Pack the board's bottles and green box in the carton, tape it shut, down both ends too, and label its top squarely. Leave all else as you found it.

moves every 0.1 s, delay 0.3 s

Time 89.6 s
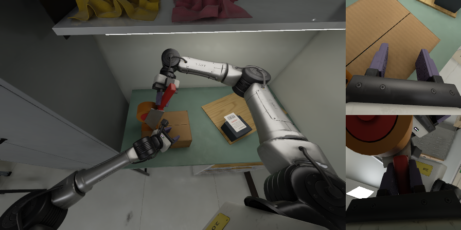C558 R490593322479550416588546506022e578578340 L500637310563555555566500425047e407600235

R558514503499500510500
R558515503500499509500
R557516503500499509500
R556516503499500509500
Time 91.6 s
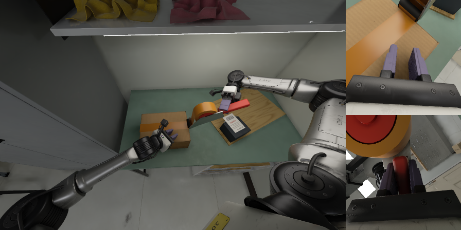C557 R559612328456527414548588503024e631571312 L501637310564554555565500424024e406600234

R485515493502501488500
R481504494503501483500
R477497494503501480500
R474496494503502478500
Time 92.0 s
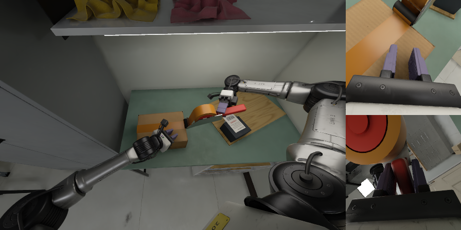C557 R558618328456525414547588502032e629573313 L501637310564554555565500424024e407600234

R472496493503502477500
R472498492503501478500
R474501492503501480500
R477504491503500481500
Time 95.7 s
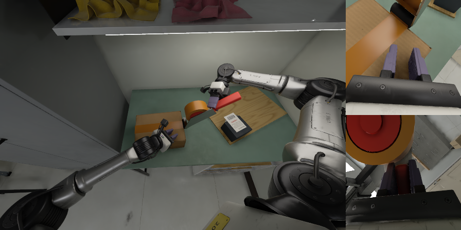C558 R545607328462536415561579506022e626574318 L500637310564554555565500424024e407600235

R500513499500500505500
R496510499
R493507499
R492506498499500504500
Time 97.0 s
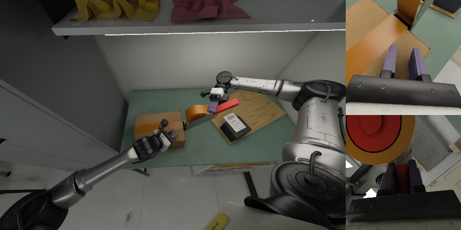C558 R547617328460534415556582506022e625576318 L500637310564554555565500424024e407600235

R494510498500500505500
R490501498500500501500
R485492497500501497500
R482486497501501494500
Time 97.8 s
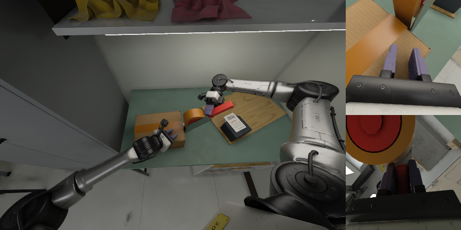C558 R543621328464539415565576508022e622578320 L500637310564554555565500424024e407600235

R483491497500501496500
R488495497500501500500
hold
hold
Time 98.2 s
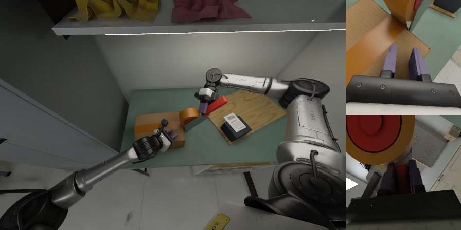C558 R536616327473548416579561509022e617579324 L500637310564554555565500424024e407600235

R504496499 L499496498
R514493501 L497484498499499501516
R523487502 L491467497498497501500e489477500
R527482504 L481459494495494501500e482467495
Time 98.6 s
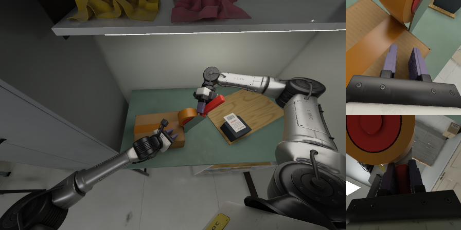C558 R534615327475550417582557510022e615579325 L500637310564554555565500424024e407600235

R522479504 L465460488492491501500e474466483
R515480502 L452468481491490500500e469469471
R507487500 L444477477492489500500e467474461
L442483477493488500500e469477456
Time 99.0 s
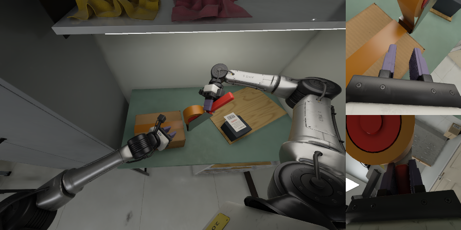C558 R544609328473548417579560509022e623574319 L495623308559558556570497429036e400589232

L441488477495488500500e472483451
R500499501 L439491477496487500500e475486447
L439494476496486500500e478489444
L439495476496485501500e483491445
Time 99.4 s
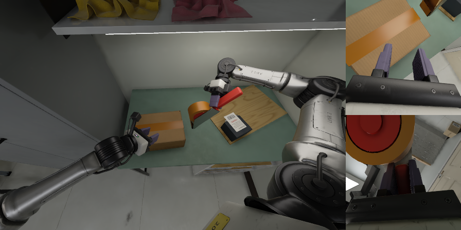C558 R547605328473548417579560509022e625573319 L474615299551564558580490441040e390580219

L439496475497483501500e487490445
L440495473497482502500
L440495471498480502500
L441494470498479502500
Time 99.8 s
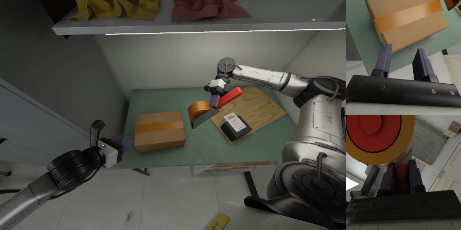C558 R547605328473548417579560509022e625573319 L448611289538568563590488459040e380576196

L442494468498479503500e501491447
L443494466497479503500
L443494464497477504500
L445493462497477504500
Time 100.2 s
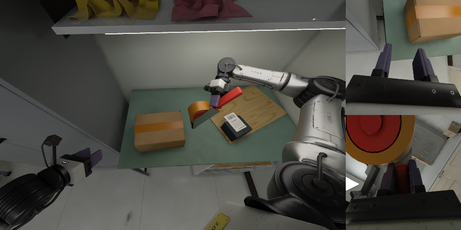C558 R547604328473548417579560509022e625573319 L423608277517570569599489487040e378572173

L449494461497478504500
L453494462497479504500
L463495470498483503500
L475496480499488502500
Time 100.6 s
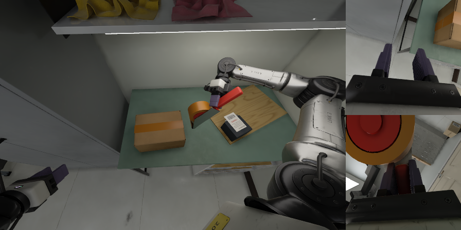C558 R547604328473548417579560509022e625573319 L399605262491573568598494519040e381569152

L488498491499494502500
L496500497
hold
hold
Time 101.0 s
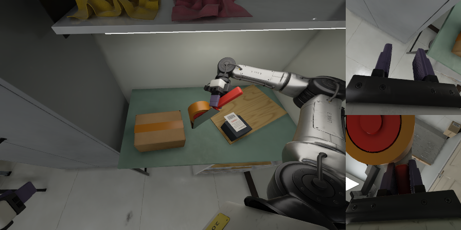C558 R547604328473548417579560509022e625573319 L383603249472574561590499543040e385568140

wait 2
L500500501
hold
L500500501
Le499497500
hold
B499499500
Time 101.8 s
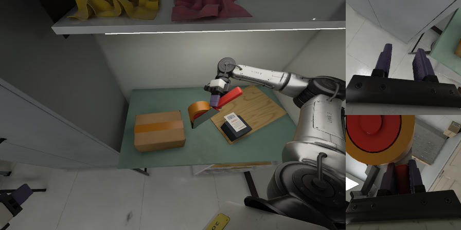C558 R547604328473548417579560509022e625573319 L382603248470574560590500544040e385568139

B496494504
B489485510
B481473518
B473463524
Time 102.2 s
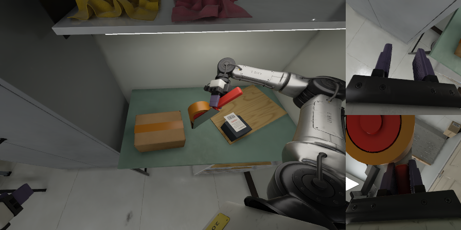C558 R547605328473548417579560509022e625573319 L382604248470574560590500544040e385568139

B466456529
B462452532
B460451534
R500499501 B459453533
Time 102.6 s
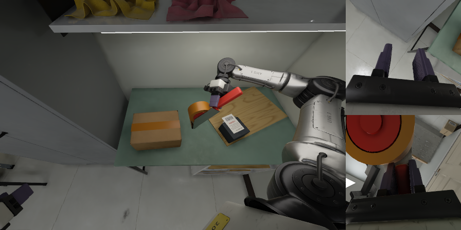C558 R547605328473548417579560509022e627573320 L382603248470574560590500544040e389568138

B460457531
B465463527
B472471522
B480481516
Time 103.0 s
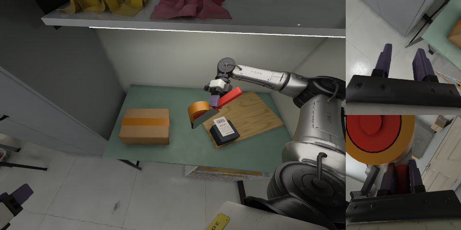C558 R547604328473548417579560509022e625573319 L382604248470574560590500544040e385568139

B489491508
hold
hold
hold
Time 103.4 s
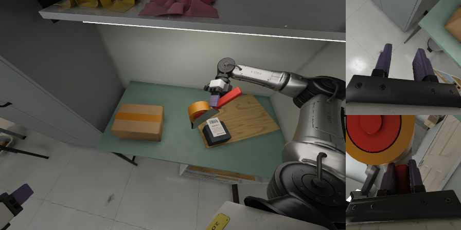C558 R547604328473548417580560509022e624573319 L382604248470574560590500544040e384568139

hold
hold
hold
hold
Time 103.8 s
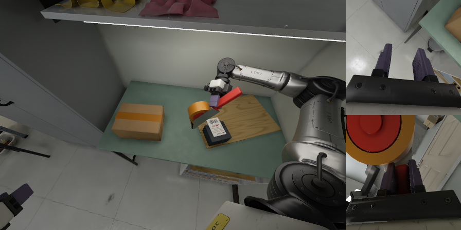C558 R547605328473548417579560509022e625573319 L382603248470574560590500544040e385568139

R510503505503498504500
R522507511507497508500
R536512518512495512500
R544516522515493515500
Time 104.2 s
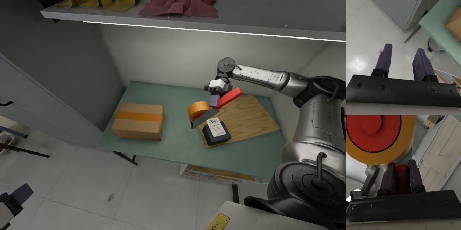C558 R547605328473548417579560509022e625573319 L382604248470574560590500544040e385568139

R547518523517492517500
R547518522517491517500
R546517520517491517500
R544516518517491517500
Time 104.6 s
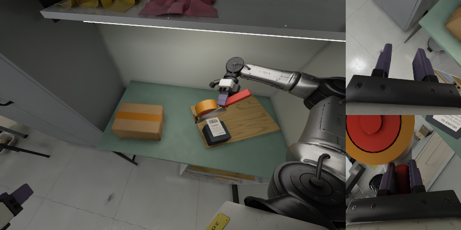C558 R560610335470556423568569525022e631570313 L382604248470574560590500544040e385568139

R543517515518490517500
R543517513518489517500
R544516510518489516500
R545516507518489515500e511494484
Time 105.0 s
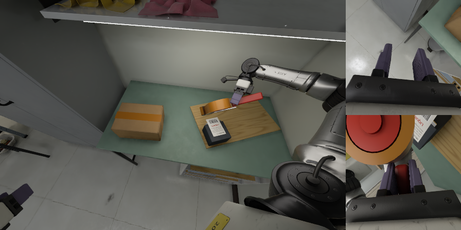C558 R580618343464566434545574550022e637565306 L382604248470574560590500544040e385568139

R546518503519489514500
R547519500519488514500
R547521497520488513500
R545522496520489512500
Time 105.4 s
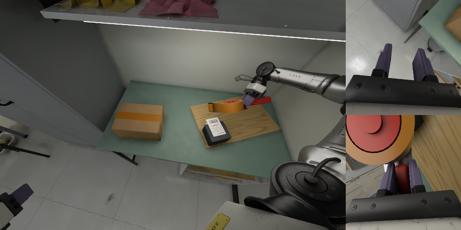C558 R601626348457574448516563576022e643560298 L382603248470574560590500544040e385568139

R542525495521490510500
R537527495522490510500
R530529495522491510500
R524531495520492510500
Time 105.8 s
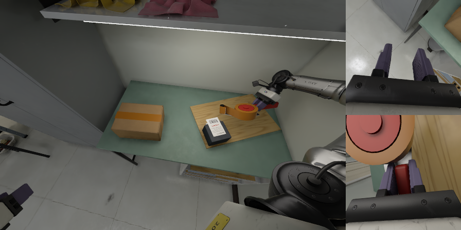C558 R618634346452578461495542591022e645558293 L382603248470574560590500544040e385568139

R516529496515495508500
R509526498509497505500
R504524500504498503500
R501523500
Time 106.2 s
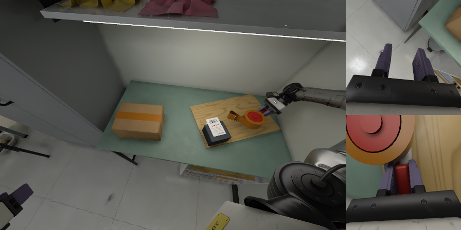C558 R631647344444581480479510597022e648560289 L382603248470574560590500544040e385568139

R500522500
R500520500500500499538
R500511500
hold
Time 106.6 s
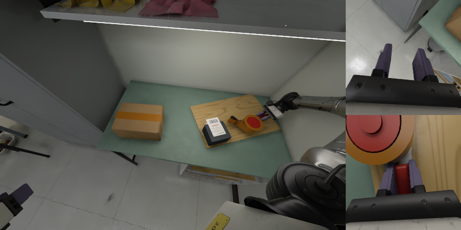C558 R634660343441580486476500597022e645566295 L382603248470574560590500544040e385568139

hold
R500500500
hold
hold
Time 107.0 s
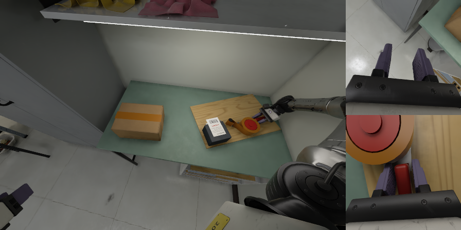C558 R634664344442580486476500597036e644567297 L382603248470574560590500544040e385568139

hold
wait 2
R503490501e505498493
R506479501e509494485
R505466501500500501500
